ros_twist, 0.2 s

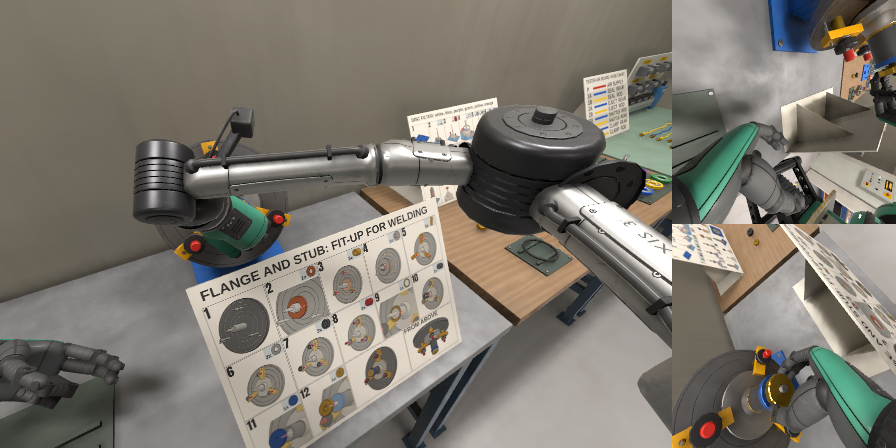R 523 84 253, 84 32 -43, -10 -68 -72, 42, tips 15 20 124, 25 77 125, 6 77 125, -10 40 62, -21 40 56. L 324 276 163, -48 -88 7, -46 31 83, 75, tips 15 -2 124, 23 -92 126, 6 -91 125, -10 -40 66, -22 -39 60. Base. Head -10 36. Camera 105 -14 543, 77 -14 -62, -17 -99 1

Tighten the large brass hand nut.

right_twist: {linear: {x: 0.003, y: -0.003, z: -0.003}, angular: {x: 1.63, y: 0.62, z: -0.82}}
right_gripper: {position: 0.027}
right_thumb: {thumb_x: 0.000, thumb_y: 0.000, thumb_z: 0.000}
right_index: {index_x: 0.000, index_y: 0.000, index_z: 0.000}
right_middle: {middle_x: 0.000, middle_y: 0.000, middle_z: 0.000}
right_ring: {ring_x: 0.000, ring_y: 0.000, ring_z: -0.007}
right_little: {little_x: -0.003, little_y: -0.001, little_z: -0.006}
left_twist: {linear: {x: 0.000, y: 0.000, z: 0.000}, angular: {x: 0.00, y: 0.00, z: 0.00}}
left_gripper: {position: 0.075}
left_thumb: {thumb_x: 0.000, thumb_y: 0.000, thumb_z: 0.000}
left_index: {index_x: 0.000, index_y: 0.000, index_z: 0.000}
left_middle: {middle_x: 0.000, middle_y: 0.000, middle_z: 0.000}
left_ring: {ring_x: 0.000, ring_y: 0.000, ring_z: 0.000}
left_little: {little_x: 0.000, little_y: 0.000, little_z: 0.000}
cmd_vel: {linear: {x: 0.000, y: 0.000}, angular: {z: 0.00}}
head: {pan: 0.00, tilt: 0.00}
